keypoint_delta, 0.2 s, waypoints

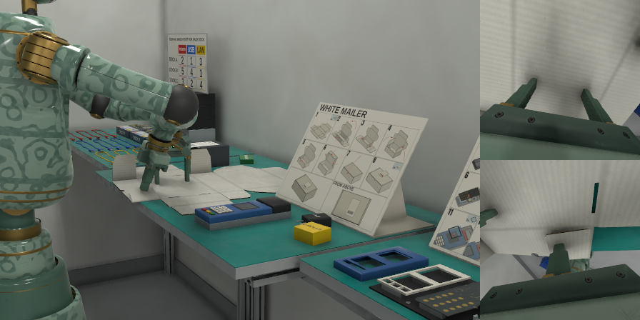R -274 420 1715, -34 94 9, 45 24 -86, 0. L -212 435 1871, 0 100 1, -92 0 -40, 86. Base. Camera 450, 0 20 98, 100 0 0

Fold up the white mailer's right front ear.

R478473482506505490509503481 L500511500494500499503501501 B500500500
